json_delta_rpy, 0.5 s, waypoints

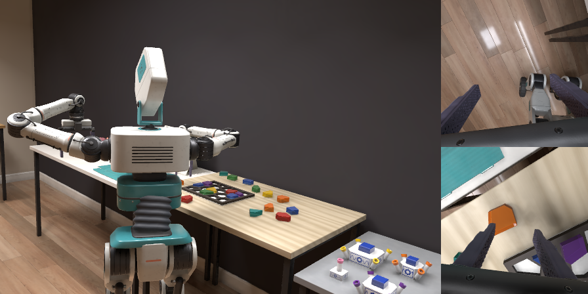R 499 -241 65, -1 0 -100, -15 -99 1, 70. L 320 320 227, 0 0 -100, 24 -97 0, 128. Base. Camera -1645 178 656, 94 -28 -19, -27 -96 5

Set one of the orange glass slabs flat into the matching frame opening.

{"right": {"position": {"x": 11.0, "y": 24.8, "z": -14.9}, "rotation": {"roll": 0.3, "pitch": -0.6, "yaw": 7.0}}, "left": {"position": {"x": -0.2, "y": -0.1, "z": 0.1}, "rotation": {"roll": -0.1, "pitch": 0.0, "yaw": 0.0}}, "base": {"forward": -0.1, "left": 0.0, "turn_left": 0.0}}
